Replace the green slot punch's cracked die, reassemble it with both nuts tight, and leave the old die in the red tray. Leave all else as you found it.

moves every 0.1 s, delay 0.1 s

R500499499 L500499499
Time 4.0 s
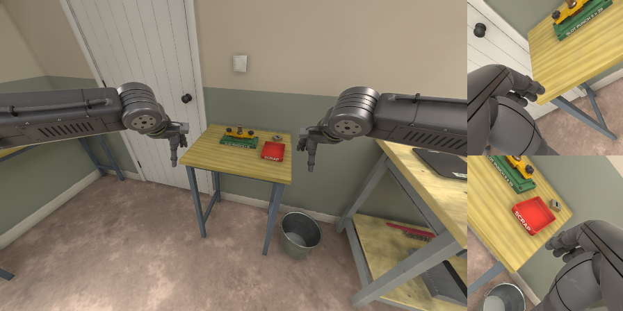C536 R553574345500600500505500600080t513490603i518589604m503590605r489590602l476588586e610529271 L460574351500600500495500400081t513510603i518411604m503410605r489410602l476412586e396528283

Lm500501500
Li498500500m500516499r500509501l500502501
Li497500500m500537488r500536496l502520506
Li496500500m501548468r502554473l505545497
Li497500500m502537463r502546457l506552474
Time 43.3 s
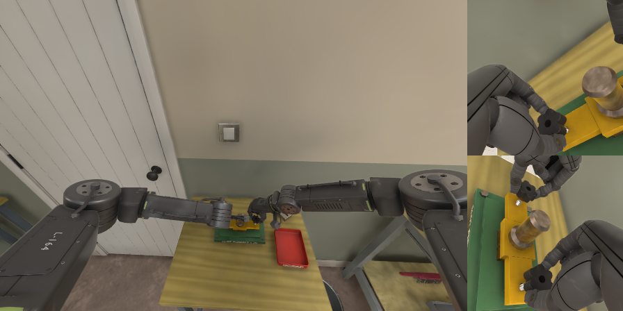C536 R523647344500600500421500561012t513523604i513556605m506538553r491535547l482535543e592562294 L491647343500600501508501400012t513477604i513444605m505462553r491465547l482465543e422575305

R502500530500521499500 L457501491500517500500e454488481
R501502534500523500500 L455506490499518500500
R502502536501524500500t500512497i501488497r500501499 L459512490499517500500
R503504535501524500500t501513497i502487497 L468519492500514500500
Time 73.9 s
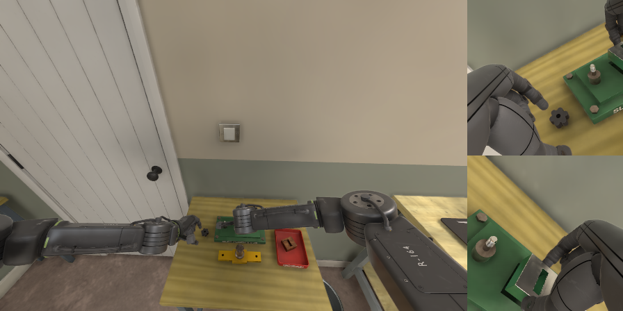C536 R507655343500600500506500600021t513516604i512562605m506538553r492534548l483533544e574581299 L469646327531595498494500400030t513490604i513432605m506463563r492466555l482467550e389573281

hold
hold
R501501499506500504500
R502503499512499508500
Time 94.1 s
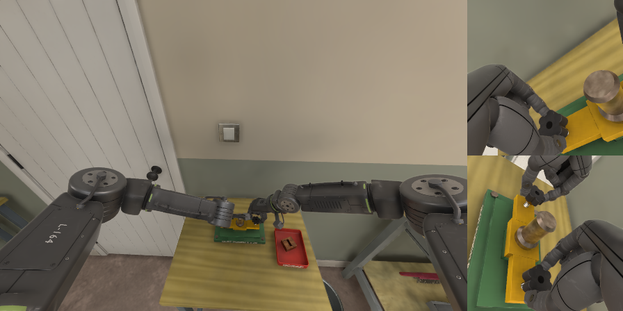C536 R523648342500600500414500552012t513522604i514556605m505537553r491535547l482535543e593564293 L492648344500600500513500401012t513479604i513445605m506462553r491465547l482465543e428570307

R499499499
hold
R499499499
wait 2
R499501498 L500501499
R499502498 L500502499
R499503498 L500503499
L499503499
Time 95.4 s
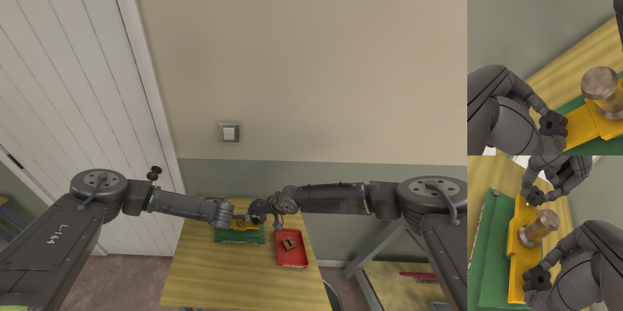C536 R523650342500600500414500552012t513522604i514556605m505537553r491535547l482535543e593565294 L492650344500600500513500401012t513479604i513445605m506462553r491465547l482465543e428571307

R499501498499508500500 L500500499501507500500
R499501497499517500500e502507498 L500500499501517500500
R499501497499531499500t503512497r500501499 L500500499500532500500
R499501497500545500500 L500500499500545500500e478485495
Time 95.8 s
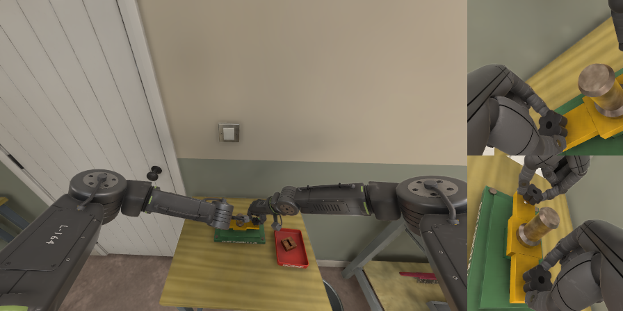C536 R523650342500600499420501560011t511522604i514556605m505537553r491535547l482535543e594567293 L492650344500600500503500400012t513479604i513445605m506462553r491465547l482465543e426570307

R500500499501555500500 L500500498500555500500
R500499499502561500500 L500500498500560500500e487473498
R500499499502562500500 L499501497499560500500e496471501
R499499499502559500500e474529506 L499500497499557499500e513464507
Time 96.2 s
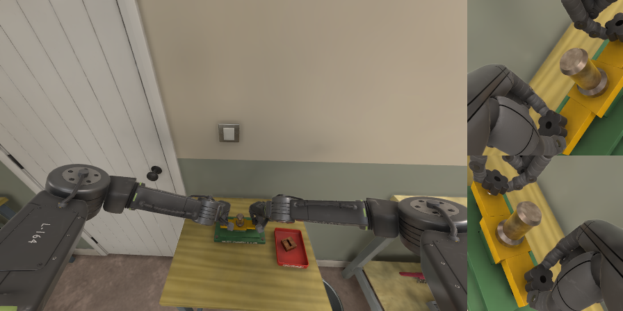C536 R523651342501600498466502594011t512523604i513557605m505537553r491536547l482535543e593580290 L492651344499600500446499416012t512478604i513445605m506462553r491465547l482465542e420563306

R499498499502543500500 L499498499500541498500
R499496498 L500496500501523498500e515479505
R499496498501510500500 L500495500e507490502
Le503497501
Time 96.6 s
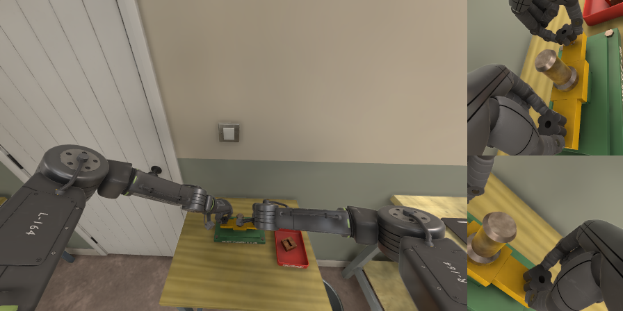C536 R523650342500600500511500599011t513523604i514556605m505537553r491536547l482535543e588584291 L492650344500600500416500446012t513478604i512445605m506462553r491465547l482465542e423555307

hold
hold
hold
Lt499487496i502512496r500499500
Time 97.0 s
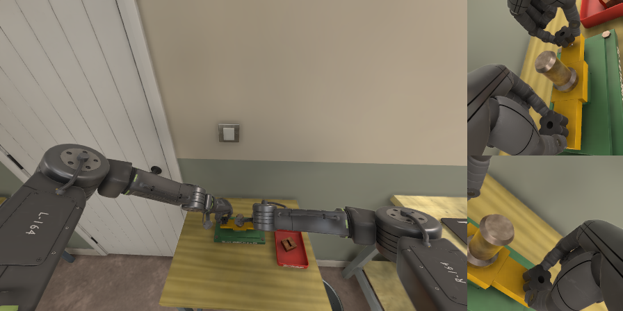C536 R523650342500600500513500599011t513523604i514556605m505537553r491536547l482535543e588585291 L492650344500600500415500447012t513479604i513445605m506462553r491465547l482465542e423556306

R499498498t502506499i500493499 L499498498t499493498i501507498
R498500497t500501500i500499500 L498500497t500499500i500501500r500501500
R499501496t500499500i500501500 L497501495t500501500i500499500r500501500e497504499
R501501494t500498500i501501500 L497501493t500502500i500499500e491509497
R505501491500499500500t501497500i501501500 L497502489t500502500i500499500
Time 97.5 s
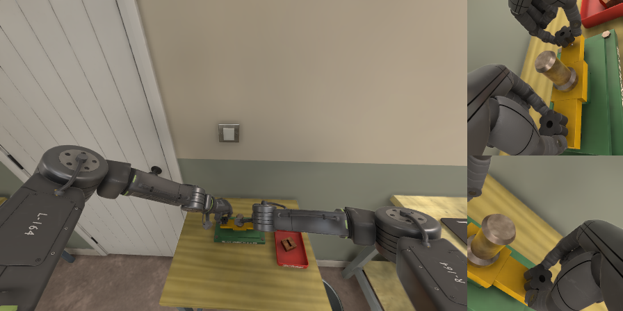C536 R523650341500600500512500599014t512522604i513560606m505537553r491536547l482535543e588585291 L491650344500600500415500447015t513480604i512442606m506462553r491465547l482465542e421557306

R509500487500498500500t500496500i500501500 L496501483500499500500t500503500i500499500
R511500482500497500500t500493500i500503499m500499503r500500501l500499502 L493501478500498500500t500506500i501495499m500501503r500500502l500500502
R510500477499496500500i499502499m500499506r500498505l500499503 L488500477500497500500i501497499m500500505r500501503l500501502
R503500475499496500500m500499506r500499504 L482500482500496500500m500500505r500499504l501502505
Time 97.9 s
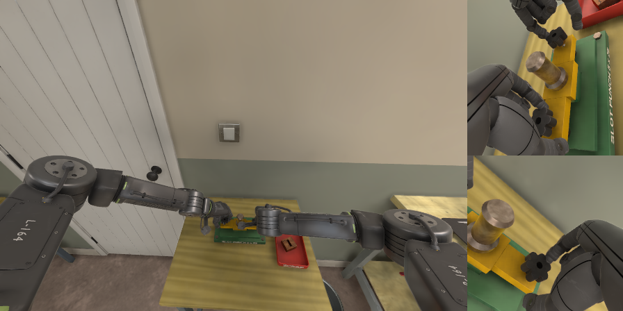C536 R525650337499600500510500600024t513516604i513569605m505536555r492535548l482534545e592585288 L490650338500600500416500446025t513485604i512432605m506463555r492465549l482465544e414562303

R493500477500496499500m500500505l501499504 L478500490i501503499m500500505r500501505l500501503
R485500483500496499500i501494499m500500504r500498503e494501504 L478501500500497500500t499501500m500500504l501502503
R478500492500495500500i502493500r500498503l501499503 L480501511500496500500i499506500m500501504r500501504l500501502
R478500503499495500500i502496500 L488501519500496500500r500500502l501501502e503496502
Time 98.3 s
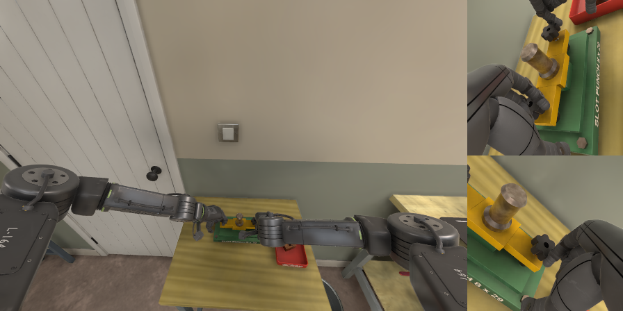C536 R523650332500600501506499600023t513514604i512565604m505536561r492533553l482533548e592585290 L483650338500600500418501443024t513486604i515437604m506463561r492466554l482468548e408562301

R483501513499495500500r500500502 L498501522500496500500e509502505
R492500519500495500500l500500501 L509501519500496501500i498497500r500500501l500500501
R502500521500495500500i501503501 L519500512500496501500i498495501
R512500518500496500500i500504501m500500501r500501501 L523500502i498494501
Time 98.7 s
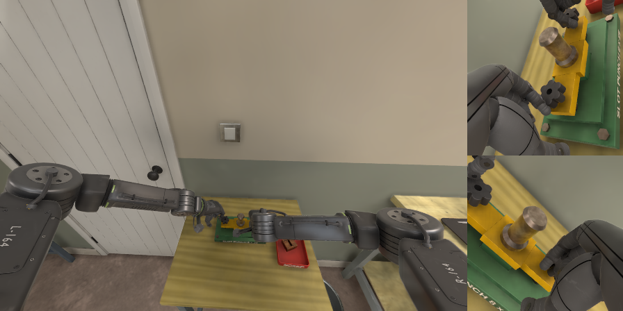C536 R519651336500600500500500600022t513514604i514561605m505536562r492533555l482533550e590585291 L485651343500600500420500439022t512487604i512440605m506464562r492466555l482468549e412563302

R519500512500496500500i500505501 L523500492500497500500i499493501l500499501
R523499503500496500500i499504500 L518500483500497500500
R523499493501496500500i498502500 L509500477500497500500i501499500
R518499484501496500500 L499499476500497500500
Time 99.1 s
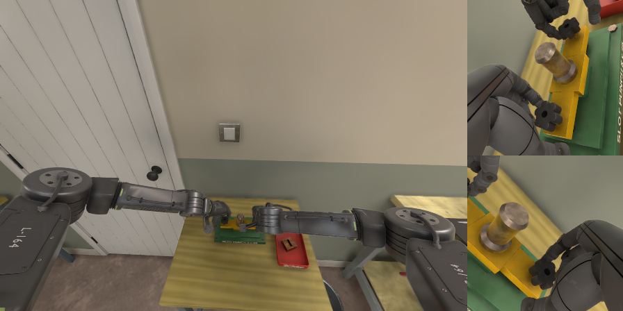C536 R525651339500600500495500600026t513514604i514569606m505536562r492534555l482533550e594583288 L490651340500600500423500437027t512487604i511430606m506464562r492466556l482467550e413567302

R509499478500496500500 L489499480500497500500i502504500
R499500477500496500500i499495499e507499495 L482499487500496500500i501506500
R489500480500496500500i500493499e499500501 L478500497500496500500i501508499
R481500487500495500500i502492500 L479501507500496500500i499509499
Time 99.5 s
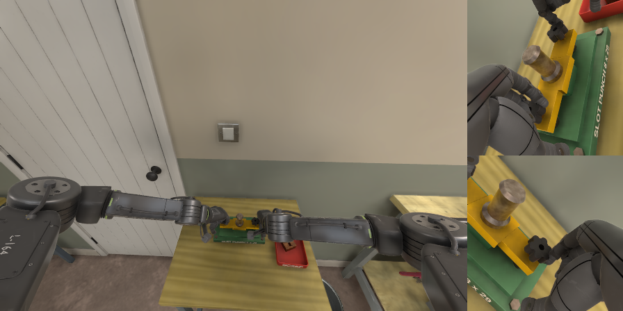C536 R526651333500600501491499600025t513514604i511567605m505536562r492534555l482533550e596583286 L486651336500600500425500434026t512487604i514433606m506464562r492466556l482467550e406569299

R477500498499495500500i502495500 L484501517500496500500i499506499
R480500508499495500500 L494501521500496500500i498501500
R487500517500496500500 L506500521500497500500
R497500520500496500500i500502501 L515500515500497500500i498496500
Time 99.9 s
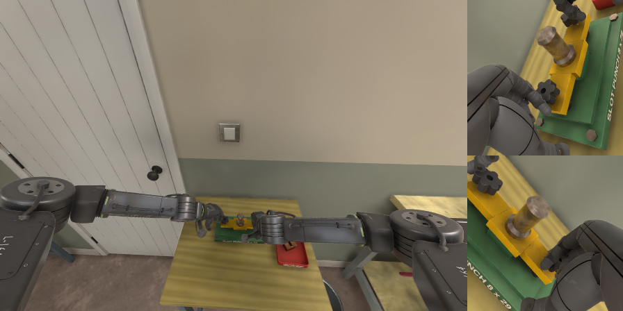C536 R521651334500600500486500599021t513514604i513560605m505536562r492534555l482533550e594583289 L484651341500600500427500431022t512487604i513442604m506464562r492466556l482467550e408568299

R507500520500496500500i500504501 L522500507500497500500i499494501e518502510
R515500515500496500500i500505501 L523500496500497500500i499493501
R522500508500496500500i499505500 L521499487500497500500i500495501
R524500498500496500500 L513499479500497500500i501498500
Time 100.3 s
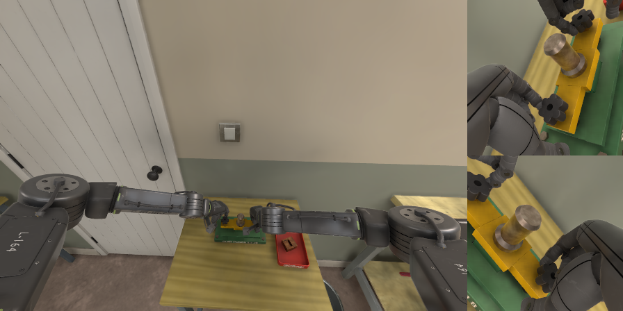C536 R523651339500600500481500598024t513514604i514567606m505536563r492534555l482533550e594582289 L490651342500600500430500429026t512487604i511432605m506464562r492466556l482467550e413569301

R522499488500496501500 L504499476500497500500
R514499480501496500500i499498500e516496489 L493499477501497500500i502503500
R504499477500496500500i499496500 L484500483500497500500i501505500
R493500478500496500500i500494500 L479500492500497500500i501507500
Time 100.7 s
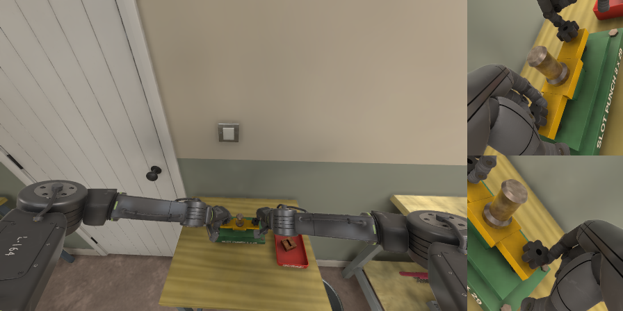C536 R528651335500600500477500597027t513514604i511571605m505536563r492534555l482533550e599580285 L489651335500600500432500426028t512487604i514430606m506464562r492466556l482467550e408572299

R484500484500496500500i502493500 L478500503500496500500i500508499
R478500493500495500500i502495500 L482501513500496500500i499506499
R478500504500495500500 L490501520500496500500
R483500513500495500500 L500501522500496500500i498499500
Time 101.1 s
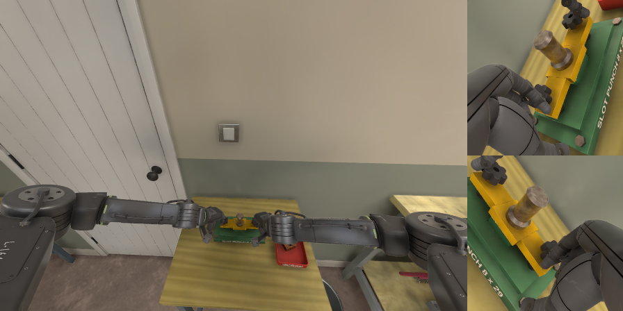C536 R523651333500600500472500596022t513514604i513562605m505536562r492534555l482533550e598582287 L484651338500600500435500424022t512487604i514441604m506464562r492466556l482467550e406572298

R491500519500496500500 L512500518500497500500i498495501
R501500520500496500500i500503500 L520500511500497500500i498493501
R511500519500496500500i500504500 L524499501500497500500i499492501e519504510
R519499512500496500500i499505500 L523499491500497500500i500494500
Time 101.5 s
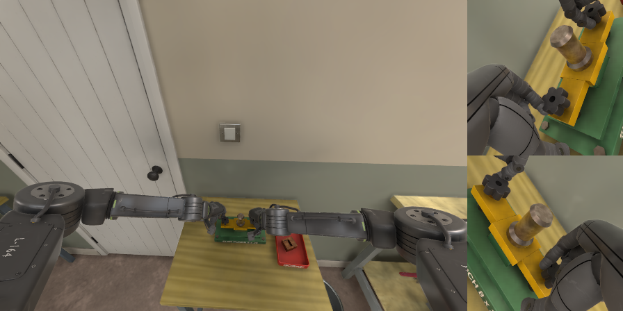C536 R522651338500600500467500594023t513514604i514563605m505536562r492534555l482533550e596581288 L488651343501600500438500421025t512487604i511435605m506464562r492466556l482467550e411573300

R524499503500496500500i499504500e514490493 L517499481500497500500i501498500
R524499493500496500500e517491490 L508499476500497500500
R518500484500496500500e517494489 L497499476500497500500i501503500
R509500479500496500500i499496500 L487499481501497500500i501505500
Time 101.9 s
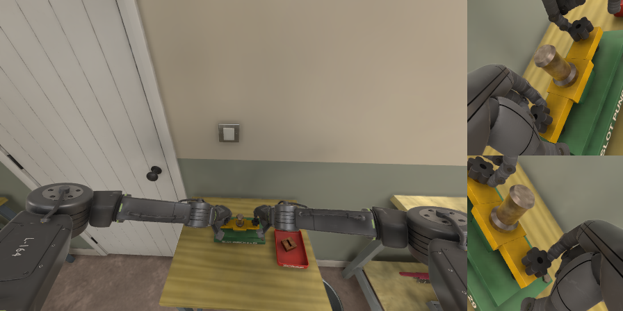C536 R528651338500600500463500593027t513514604i512571605m505536563r492534555l482533550e600578285 L491651337500600500441500419028t512487604i512429605m506464562r492466556l482467550e411575300

R498500478500496500500i500494500 L480500489500497500500i501507500
R488500480500495500500i501492500 L478500499500496500500i500507500
R480500488500495500500i502493500 L480501510500496500500i499506500
R477500498500495500500i502497500 L486501518500496500500
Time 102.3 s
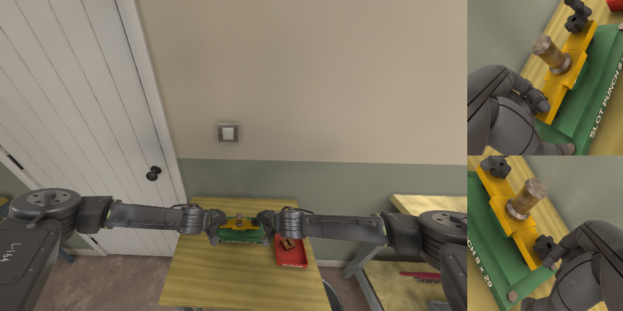C536 R527651333500600500459500591023t513514604i512563605m505536562r492534555l482533550e601579285 L485651336500600500444500417023t512487604i514438605m506464562r492466556l482467550e406575298

R480500509500495500500 L496501522500497500500i498499500
R487500516500496500500i501501500 L507500520500497500500
R496500520500496500500i500504500 L517500514500497501500i499494500e520500512
R506500520500496500500 L523500505500496501500i499493501e522502512
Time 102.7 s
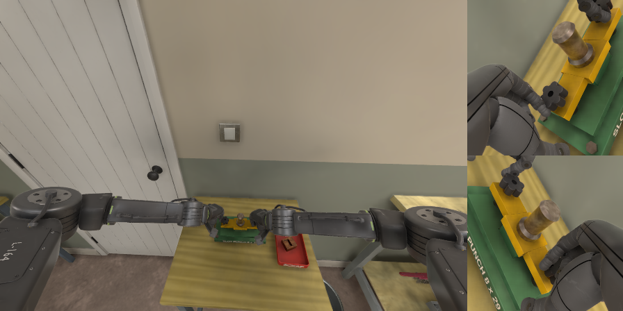C536 R522651336500600500454500589022t513514604i514561605m505536562r492534555l482533550e598579288 L486651342500600500447500415022t512487604i512440605m506464562r492466556l482467550e410575299

R516500516500496500500i499505501 L524500495i500493501
R515499511500497500500i499504501 L519499492500497500500
R504499508 L510499501
R493499506i499499500 L503499509i502502500
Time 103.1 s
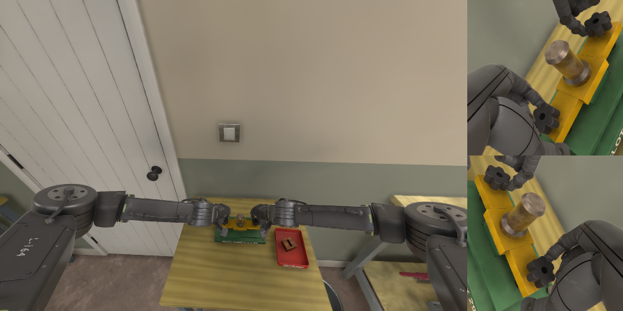C536 R525651341500600500451500587025t513514604i513568606m505536563r492534555l482533550e597577288 L492652341500600500450500413026t512487604i511432606m506464562r492466556l482467550e414576301

R490499504 L499499511i501503499
Ri499498499
R497499500
L500499499i500501500
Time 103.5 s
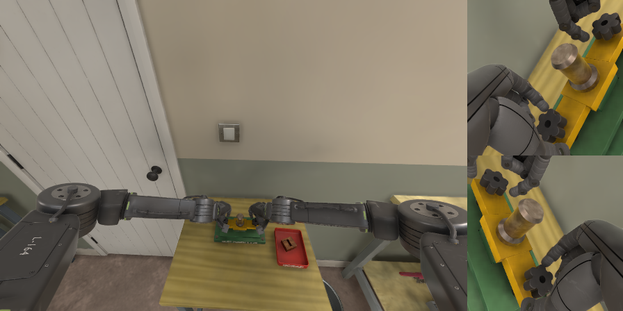C536 R523651342500600500451500587024t513514604i512565605m505536563r492534555l482533550e596577289 L492652344500600500450500413025t512487604i513435605m506464562r492466556l482467550e415575301

hold
hold
R503500496 L499500495
R506500493500499500500e505495498 L498500491
R508500493500498500500e506495497 L500499489
